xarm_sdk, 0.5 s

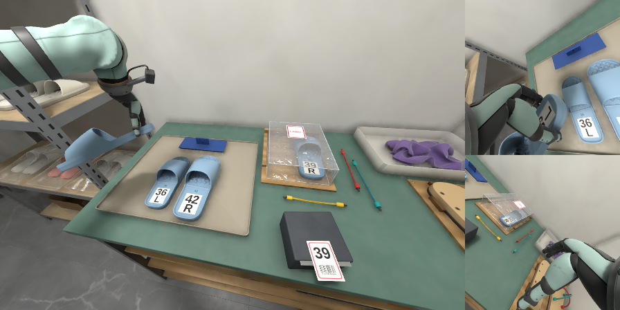R 333 -396 1136, 0 0 -100, 100 0 0, 81, tips 13 -10 103, 18 89 104, 3 90 105. L 507 358 1065, -39 -10 -91, -76 -52 38, 48, tips 12 -6 105, 18 -66 105, 3 -67 106. Base. Head 11 30. Camera 194 18 1298, 72 17 -67, 19 -98 -4
right.set_servo_cartesian([333.2, -396.0, 1136.4, -179.8, -0.1, 90.0])
right.set_gripper_position(850)
right.move_thumb(12.6, -10.3, 103.3)
right.move_index(17.8, 89.0, 104.3)
right.move_middle(3.4, 89.6, 105.3)
left.set_servo_cartesian([507.4, 357.5, 1065.4, 157.2, 7.4, -58.7])
left.set_gripper_position(508)
left.move_thumb(12.3, -6.0, 105.1)
left.move_index(17.8, -66.0, 105.4)
left.move_middle(2.9, -67.4, 106.0)
base.move(0.0, 0.0, 0.0)
head.move(11.3, 30.0)

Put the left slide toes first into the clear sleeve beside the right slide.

right.set_servo_cartesian([333.1, -396.3, 1136.4, -179.9, -0.1, 90.0])
left.set_servo_cartesian([431.1, 283.3, 1037.1, 152.2, -0.6, -89.0])
left.set_gripper_position(353)
left.move_thumb(12.9, -31.6, 101.3)
left.move_index(17.5, -52.2, 102.9)
left.move_middle(3.2, -57.0, 103.7)
